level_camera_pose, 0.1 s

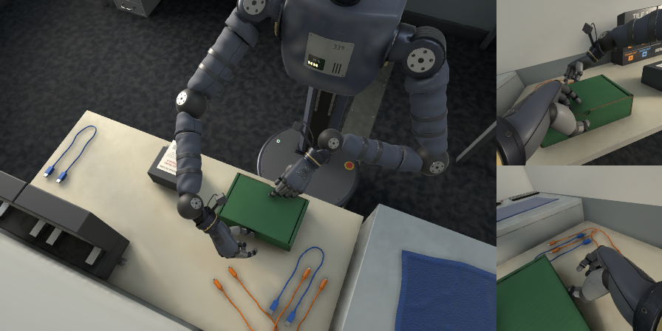R -28 1027 257, 70 71 14, 20 0 -98, 21, tips 17 20 125, 15 68 125, 6 43 74, -10 40 66, -22 39 59. L 46 1008 427, -57 82 -8, 38 35 86, 24, tips 15 -21 125, 15 -75 125, 7 -44 74, -10 -40 67, -21 -39 60. Base. Camera 1082, -3 89 45, 100 4 0
R493757314570571514520500402021t500500500i500500500m500500500r500500500l500500500 L511752357443582492538535586024t500500500i500500500m500500500r500500500l500500500 B500500500

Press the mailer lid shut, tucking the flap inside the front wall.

R493757314569571514519500402018t500502500l501500500 L511752357443582493538534586022i500504500
